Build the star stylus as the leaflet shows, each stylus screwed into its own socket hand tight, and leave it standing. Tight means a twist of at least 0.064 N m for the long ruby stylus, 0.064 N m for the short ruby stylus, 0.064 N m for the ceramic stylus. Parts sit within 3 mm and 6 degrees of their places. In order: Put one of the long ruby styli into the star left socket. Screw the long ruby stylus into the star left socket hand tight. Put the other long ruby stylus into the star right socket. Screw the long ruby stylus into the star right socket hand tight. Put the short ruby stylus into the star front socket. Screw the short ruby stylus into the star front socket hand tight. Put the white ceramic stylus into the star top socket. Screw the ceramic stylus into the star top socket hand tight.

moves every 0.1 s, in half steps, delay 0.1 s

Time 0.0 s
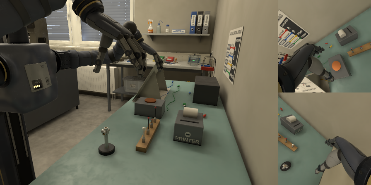C517 R487518359500600500598500481096t515488623i521606624m504606625r487607622l472604602e413509314 L513535469500600500402500519096t515512623i521394624m504394625r487393622l472396602e460527538

hold
B499500494
B496500480
R497500497 B493500462
L496498495 B490500448
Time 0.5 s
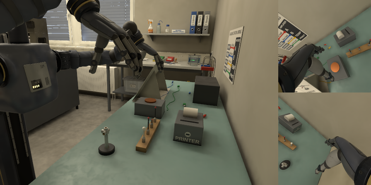C517 R483518355500600500597500477096t515488623i521606624m504606625r487607622l472604602e409509313 L514536464500600500403500523096t515512623i521394624m504394625r487393622l472396602e462527536

L496496493 B489501441
B489501441
B490500449
B493500464
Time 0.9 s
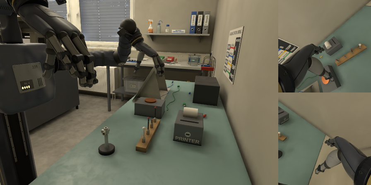C517 R461518335500600500592500460096t515488623i521606624m504606625r487607622l472604602e382509308 L510535438500600500408500540096t515512623i521394624m504394625r487393622l472396602e472527519

B496500482
R504500503
R505500504 L503502505
hold
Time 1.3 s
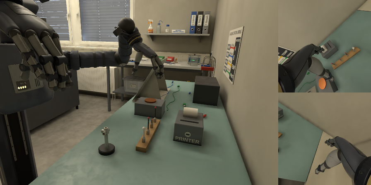C517 R454518332500600500590500456096t515488623i521606624m504606625r487607622l472604602e371509308 L509535431500600500410500544096t515512623i521394624m504394625r487393622l472396602e476527511

hold
hold
R499500498
hold
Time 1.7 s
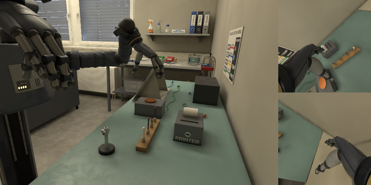C517 R455518332500600500590500456096t515488623i521606624m504606625r487607622l472604602e371509308 L509535432500600500410500544096t515512623i521394624m504394625r487393622l472396602e475527512

hold
L500500500
hold
R500494500 L500494500
R500482500e500482500 L500482500e500482500
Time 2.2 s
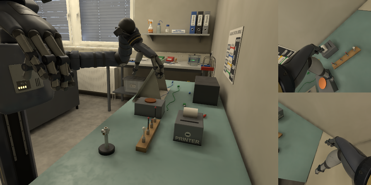C517 R455518332500600500590500456096t515488623i521606624m504606625r487607622l472604602e371509308 L509535432500600500410500544096t515512623i521394624m504394625r487393622l472396602e475527512

R500466500e499466498 L500466500e500466500
R498454501e500456500 L498454501e500454500
R498446501e502452503 L498446501e501452497
R498454501e501458502 L498454501e501460497
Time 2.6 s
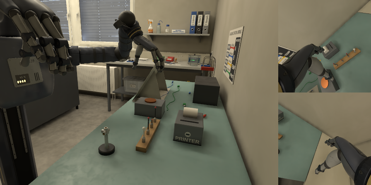C517 R455510332500600500590500456096t515488623i521606624m504606625r487607622l472604602e371503308 L509527432500600500410500544096t515512623i521394624m504394625r487393622l472396602e475520512

R500464500e500464500 L500464500e500464500
R502466499e500464500 L500466500e500464500
R500464500e500464500 L500464500e500464500
R498464501e500464500 L500466500e500466500
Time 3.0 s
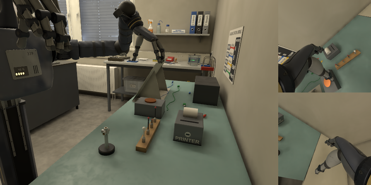C517 R455501332500600500590500456096t515488623i521606624m504606625r487607622l472604602e372494308 L509518432500600500410500544096t515512623i521394624m504394625r487393622l472396602e476511512

R498464501e500464500 L500464500e500464500
R500466500e500464500 L500464500e500464500
R500470500e499468498 L500470500e499468503
R500484500e498478497 L500484500e498476505
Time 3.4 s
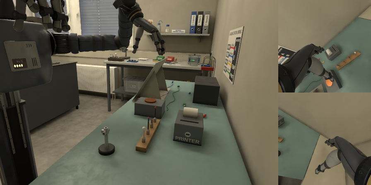C517 R455493332500600500590500456096t515488623i521606624m504606625r487607622l472604602e372486308 L509510432500600500410500544096t515512623i521394624m504394625r487393622l472396602e476503512

Le499490503
R500500500
hold
hold
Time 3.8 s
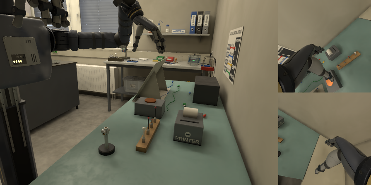C517 R455492332500600500590500456096t515488623i521606624m504606625r487607622l472604602e371483308 L509509432500600500410500544096t515512623i521394624m504394625r487393622l472396602e475501512

L498498501
hold
R500500504503500498500
R504504511508502498500
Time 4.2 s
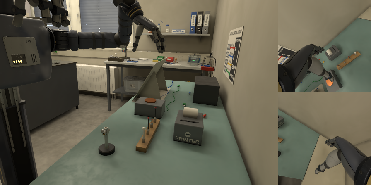C517 R455492332500600500590500456096t515488623i521606624m504606625r487607622l472604602e371483308 L509509432500600500410500544096t515512623i521394624m504394625r487393622l472396602e475501512

R507510517513504499500
R510514526518504499500e502506499
R510516534523504496500e500502500
R509516541529506495500e499508498
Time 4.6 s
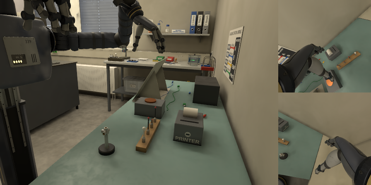C517 R457495337502599512589504454096t515488623i521606624m504606625r487607622l472604602e372484308 L509509432500600500410500544096t515512623i521394624m504394625r487393622l472396602e475501512

R510518547536510498500e503512498
R512518555541512500500e506512499
R512518562547512501500e506514499
R509516566550514504500e503518498
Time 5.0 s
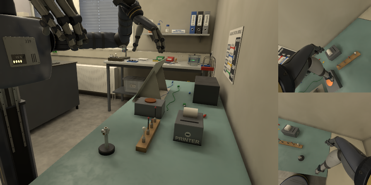C517 R459498350504592539585517450096t515488623i521606624m504606625r487607622l472604602e373486308 L509509432500600500410500544096t515512623i521394624m504394625r487393622l472396602e475500512

R507512570555518508500e503518498
R504510573561522511500e506520499
R504504573566524516500e506520499
R502500572570526523500e503522498
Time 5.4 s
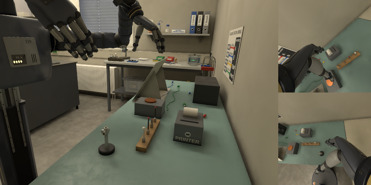C517 R460500367507567574575545452096t515488623i521606624m504606625r487607622l472604602e374490307 L509509432500600500410500544096t515512623i521394624m504394625r487393622l472396602e475501512

R502494572574528530500e506526499
R501490568576530538500e503526498
R500486562578532546500e507526501
R502482556579532552500e504528500
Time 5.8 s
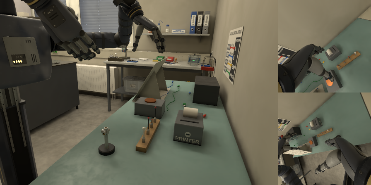C517 R461497383515521597549583475096t515488623i521606624m504606625r487607622l472604602e375495307 L509509432500600500410500544096t515512623i521394624m504394625r487393622l472396602e475500512

R504480548582532560500e502528499
R505482538581530567500e503528501
R508484530582528573500
R511486524582526580500
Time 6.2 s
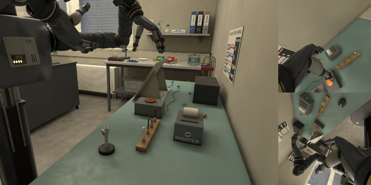C517 R463491393540475588502597526096t515488623i521606624m504606625r487607622l472604602e376501307 L509509432500600500410500544096t515512623i521394624m504394625r487393622l472396602e475501512

R512490516583522587500
R513498511582520589500
R518498504584518593500
R528486489592520595500
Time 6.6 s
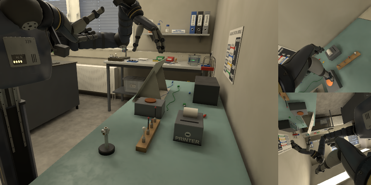C517 R467489395575469558459548578096t515488623i521606624m504606625r487607622l472604602e376508307 L509509432500600500410500544096t515512623i521394624m504394625r487393622l472396602e475501512

R540474469596524586500
R548474450593530576500
R548486439588532572500
R544504434583530570500
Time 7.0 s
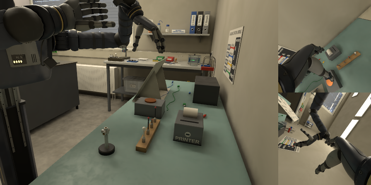C517 R477485386596497528473460588096t515488623i521606624m504606625r487607622l472604602e375514308 L509509432500600500410500544096t515512623i521394624m504394625r487393622l472396602e475501512

R537524438580526570500
R528540443577526567500
R518556451572524567500e493526504
R510566460568522568500e492524502
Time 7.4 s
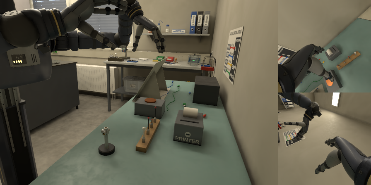C517 R485493373591537519524416548096t515488623i521606624m504606625r487607622l472604602e373518308 L509509432500600500410500544096t515512623i521394624m504394625r487393622l472396602e475501512

R499572469562522566500e492518502
R490574478556520563500e492516502
R482572487549518559500e494514501
R476570493546516557500e494512501
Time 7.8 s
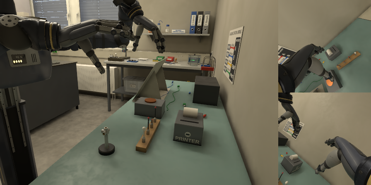C517 R483511368568567531569428503096t515488623i521606624m504606625r487607622l472604602e371522308 L509509432500600500410500544096t515512623i521394624m504394625r487393622l472396602e475500512

R471564498541514553500e494510501
R467558502535512549500e494508501
R464550506530512545500e497510502
R465544508524510539500
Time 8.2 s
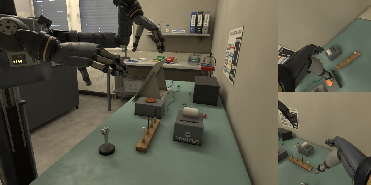C517 R476525368543577547591464478096t515488623i521606624m504606625r487607622l472604602e370525308 L509509432500600500410500544096t515512623i521394624m504394625r487393622l472396602e475500512

R468538509520508535500
R472530507517506530500
R476522506514504524500
R480516505508504518500e501506502
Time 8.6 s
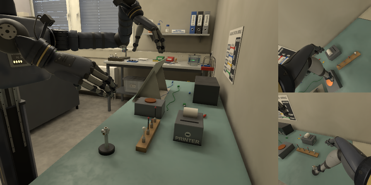C517 R468533370526578557595491469096t515488623i521606624m504606625r487607622l472604602e369526308 L509509432500600500410500544096t515512623i521394624m504394625r487393622l472396602e475501512

R486512503504502511500
R493506504504500507500
hold
hold
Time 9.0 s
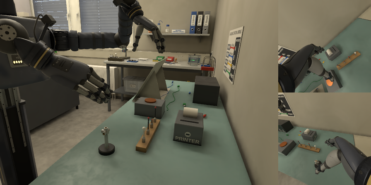C517 R465535371520578559595500467096t515488623i521606624m504606625r487607622l472604602e369527308 L509509432500600500410500544096t515512623i521394624m504394625r487393622l472396602e475501512

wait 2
Lr500504501
Li501500500m501500500r500524499l501512505
Li502500500m502500500r501558481l504543504
R500500500 Li502500500r502560455l507563481
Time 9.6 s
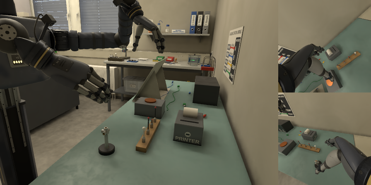C517 R465535371520578559595500467096t515488623i521606624m504606625r487607622l472604602e369527308 L509509432500600500410500544096t515512623i522395624m504394625r487409622l473403606e475501512

Lr503539450l506550456
Ll503523457
Li501500500l500502475
Lr500500497l500500494
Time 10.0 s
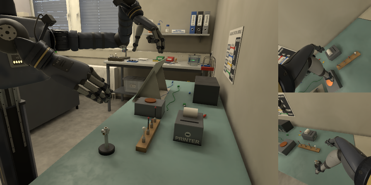C517 R465535371520578559595500467096t515488623i521606624m504606625r487607622l472604602e369527308 L509509432500600500410500544096t515512623i523394624m506394625r490461571l479462565e475501512

Lr500499496l500499496
Rr500497501
Ri501500500m501500500r500476499l501488505 Ll501500498
Ri502500500m502500500r501442481l504457504 Ll501500500
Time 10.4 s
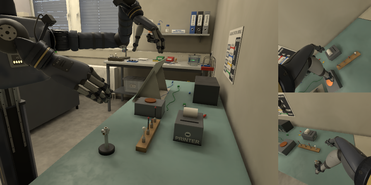C517 R466535371520578559595500467096t515488623i521606624m504606625r488605622l472604602e369527308 L509509432500600500410500544096t515512623i524395624m506394625r490460567l478461560e475501512

Ri502500500r502440455l507437481
Rr503461449l506450456
Rl503477457
Rr501499488l500498475
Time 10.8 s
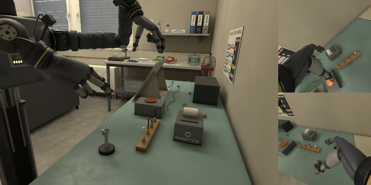C517 R465535371520578559595500467096t515488623i523606624m506606625r490540575l479538575e369527308 L509509432500600500410500544096t515512623i524395624m506394625r490460567l479461560e475501512

Rr500500497l500500494
R500504500t500505501i501491501m500494500r500501496l500501496 L500504500t500495501i500509501m500506500
R500514500t500512501i501485501m500488500 L503514501t500488501i500515501m500512500
R500526500i500486501m500488500 L505526502500498500500i500514500m500512500
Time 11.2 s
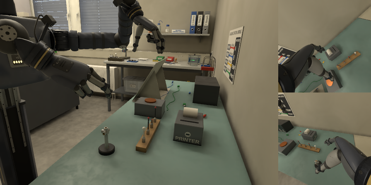C517 R466536371520578559595500468096t515491624i524600625m506603625r490540567l478539561e369527308 L509510432500600500410500544096t515509624i524400625m506397625r490460567l479461560e475501512

R499538498t500513500i500489500m500488500 L508540502t500487500i500511500m500512500
R499550498t500513500i500489500m500488500 L511550503500496500500t500487500i500512500m500512500
R500558500t500514500i500489500m500488500 L511560503t500486500i500513500m500512500
R500562500t500513500i500490500m500488500 L512564505500496500500t500487500i500512500m500512500
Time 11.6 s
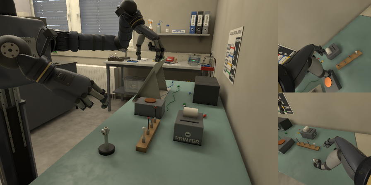C517 R465545371520578559595500468063t515507624i524584626m506587625r490540566l478539559e366530309 L511519432500600500409500542062t515493624i524417625m506413625r490460567l479461560e475505514

R502564503t500504500i500495500m500495500 L514566504500496500500t500489500i500512500m500512500
R503560510t500503500i500496500m500495500 L514566504499496498500t500490500i500512500m500512500
R505552518t500503500m500496500 L512566505499496498500t500491500i500510500m500512500e491520517
R507546521t500502500i500498500m500498500 L512566505500496500500t500491500m500510500
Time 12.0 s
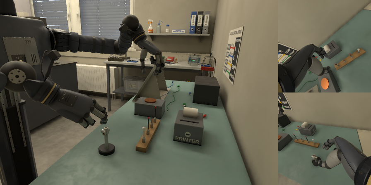C517 R466559372520578559595500468047t515515624i524576626m506578625r490540566l478539559e364536311 L514534433500600500408500540034t515479624i524432625m506428625r490460567l479461560e473511517

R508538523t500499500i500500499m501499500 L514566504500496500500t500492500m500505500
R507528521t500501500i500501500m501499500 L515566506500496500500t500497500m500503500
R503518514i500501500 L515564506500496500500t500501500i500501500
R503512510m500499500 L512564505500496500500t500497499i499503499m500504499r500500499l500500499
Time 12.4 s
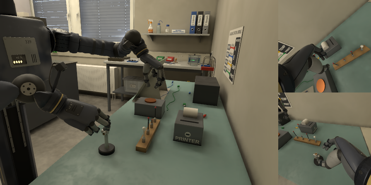C517 R468566377520578559595500468044t515517624i524576625m507576625r490540566l478539559e366542314 L517549434500600500407500537020t515472624i524436625m506436625r490460567l479461560e471516519

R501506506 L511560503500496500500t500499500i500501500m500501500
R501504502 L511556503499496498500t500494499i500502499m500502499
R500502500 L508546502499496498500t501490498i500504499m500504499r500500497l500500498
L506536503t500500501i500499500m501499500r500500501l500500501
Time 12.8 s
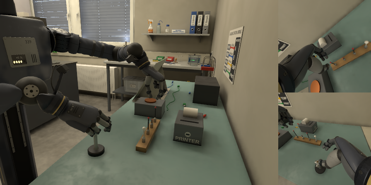C517 R468568378520578559595500467043t515518624i524576625m507575625r490540566l478539559e366543315 L519562435500600500406500534015t515469624i524439625m506438625r490460566l479461559e470522520

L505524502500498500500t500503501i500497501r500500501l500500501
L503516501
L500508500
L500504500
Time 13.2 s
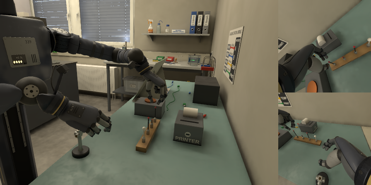C517 R468568378520578559595500467043t515518624i524576625m507575625r490540566l478539559e366543315 L520567435500600500406500533017t515469624i524437625m507437625r490460566l479461559e469524520

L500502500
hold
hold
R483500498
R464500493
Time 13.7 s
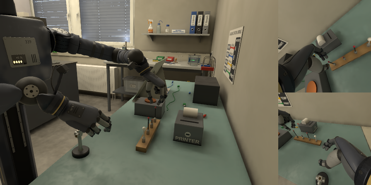C517 R468568378520578559595500467043t515518624i524576625m507575625r490540566l478539559e366543315 L520567435500600500406500533017t515470624i524437625m507437625r490460566l479461559e469524520

R443500488e446482482
R429500487e433476478
R430500489500500500500e433476483
R442500491
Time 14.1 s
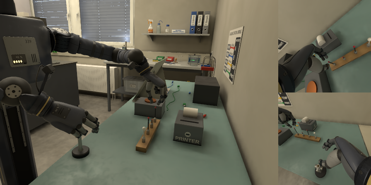C517 R457568375520578559594500467043t515518624i524576625m507575625r490540566l478539559e355540311 L520567435500600500406500533017t515470624i524437625m507437625r490460566l479461559e469524520

R461500492500500500500
R475500496
R486500499
R492500498
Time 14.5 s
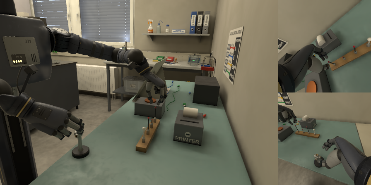C517 R447568373521578559594500467043t515518624i524576625m507575625r490540566l478539559e346536309 L520567435500600500406500533017t515470624i524437625m507437625r490460566l479461559e469524520

L500500500
R497500499
hold
hold
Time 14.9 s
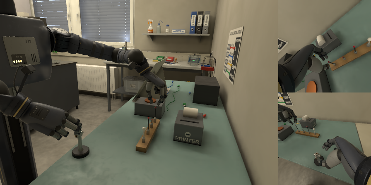C517 R446568373521578559594500467043t515518624i524576625m507575625r490540566l478539559e344535309 L520567435500600500406500533017t515470624i524437625m507437625r490460566l479461559e469524520

hold
R505514513 L500520500
R509530525 L500544500
R511536528 L502562499
R510532526 L502566499i500501500e495518498
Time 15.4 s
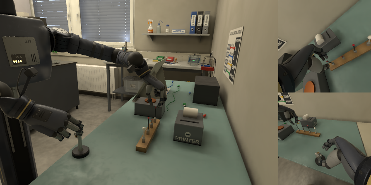C517 R447571376520578559594500467043t515518624i524576625m507575625r490540566l478539559e346539310 L520572435500600500406500533018t515470624i524437625m507437625r490460566l479461559e469526520

R507526521 L500562500
R503518514 L501552502t500495500i500504500m500504500
R502510508 L500540500i500505500
L500526500t500495500i500505500m500505500
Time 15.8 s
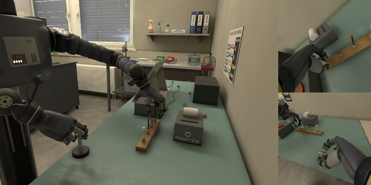C517 R448577380521578559594500467043t515518624i524576625m507575625r490540566l478539559e349544313 L521585435500600500406500533016t515469624i524438625m507438625r490460566l479461559e467530519

L499514498t500495500i500505500m500505500
L500504500t500495500i500506500m500505500
Lt500501500i500504500m499500500
Lt500494498i499502499m499502499r500500499
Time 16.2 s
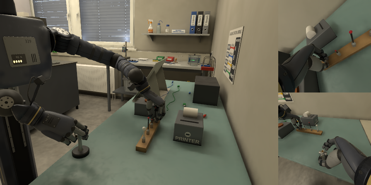C517 R449577381521578559594500467043t515518624i524576625m507575625r490540566l478539559e349545314 L521589435500600500406500533006t515465625i524444626m507443626r490460566l479461559e467532518

Lt501488495i498504497m499505497r500500497l500500498
Lt501488496i499503498l501500497
R500500500 Li499505498r500500497
L500500500m500505498r500500497l501499497
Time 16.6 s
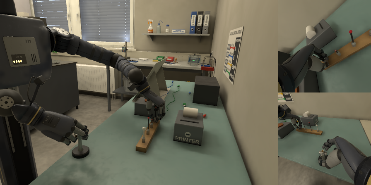C517 R449577381521578559594500467043t515518624i524576625m507575625r490540566l478539559e349545314 L521589435500600500406500533004t515463624i524444625m506443625r490460564l479461558e467532518

Rt500504500i500496500m500496500 Lr500500497
Rt500505500i500495500m500495500 L500496500r500500497l500500498
Ri500495500m500495500 L500492500r500500497l500500498
Rt500504500i500495500m500495500 L500484500
